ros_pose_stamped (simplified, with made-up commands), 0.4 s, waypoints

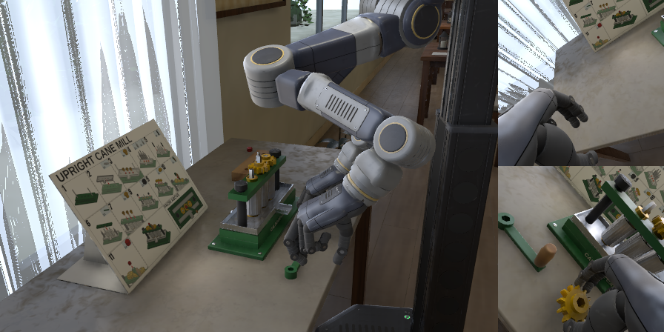R 239 151 56, 0 0 -100, 100 7 0, 46, tips 15 16 124, 24 77 125, 6 77 125, -10 40 60, -21 40 54. L 239 537 192, 0 0 -100, -100 1 0, 41, tips 15 -19 125, 24 -75 126, 6 -75 125, -10 -40 66, -21 -39 59. Base. Camera 241 1200 622, 15 -91 -37, -99 -15 -3
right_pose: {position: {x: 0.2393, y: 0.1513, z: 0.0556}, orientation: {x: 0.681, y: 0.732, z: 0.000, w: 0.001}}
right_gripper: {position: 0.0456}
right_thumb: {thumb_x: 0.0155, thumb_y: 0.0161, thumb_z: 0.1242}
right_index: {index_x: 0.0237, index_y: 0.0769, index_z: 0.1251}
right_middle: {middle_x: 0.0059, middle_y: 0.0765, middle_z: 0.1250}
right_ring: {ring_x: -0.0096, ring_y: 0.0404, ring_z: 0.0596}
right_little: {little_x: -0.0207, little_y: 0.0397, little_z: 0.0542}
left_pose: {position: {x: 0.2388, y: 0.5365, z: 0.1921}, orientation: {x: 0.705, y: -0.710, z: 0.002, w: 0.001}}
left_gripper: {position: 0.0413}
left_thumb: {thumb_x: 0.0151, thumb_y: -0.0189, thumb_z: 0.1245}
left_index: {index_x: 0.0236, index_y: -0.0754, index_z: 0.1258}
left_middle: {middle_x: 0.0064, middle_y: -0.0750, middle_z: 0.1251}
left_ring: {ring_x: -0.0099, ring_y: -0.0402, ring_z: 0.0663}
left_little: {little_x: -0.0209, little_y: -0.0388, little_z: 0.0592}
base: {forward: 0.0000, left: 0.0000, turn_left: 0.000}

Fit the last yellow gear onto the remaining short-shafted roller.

right_pose: {position: {x: 0.2865, y: 0.1425, z: 0.1431}, orientation: {x: 0.687, y: 0.727, z: 0.000, w: 0.000}}
right_gripper: {position: 0.0311}
right_thumb: {thumb_x: 0.0165, thumb_y: 0.0394, thumb_z: 0.1192}
right_index: {index_x: 0.0225, index_y: 0.0652, index_z: 0.1232}
right_middle: {middle_x: 0.0059, middle_y: 0.0649, middle_z: 0.1220}
right_ring: {ring_x: -0.0096, ring_y: 0.0414, ring_z: 0.0566}
right_little: {little_x: -0.0206, little_y: 0.0395, little_z: 0.0531}
left_pose: {position: {x: 0.2388, y: 0.5364, z: 0.1923}, orientation: {x: 0.705, y: -0.710, z: 0.002, w: 0.001}}
left_gripper: {position: 0.0415}
left_thumb: {thumb_x: 0.0153, thumb_y: -0.0185, thumb_z: 0.1246}
left_index: {index_x: 0.0236, index_y: -0.0755, index_z: 0.1258}
left_middle: {middle_x: 0.0064, middle_y: -0.0752, middle_z: 0.1252}
left_ring: {ring_x: -0.0100, ring_y: -0.0403, ring_z: 0.0665}
left_little: {little_x: -0.0212, little_y: -0.0388, little_z: 0.0592}
base: {forward: -0.0001, left: 0.0001, turn_left: 0.000}
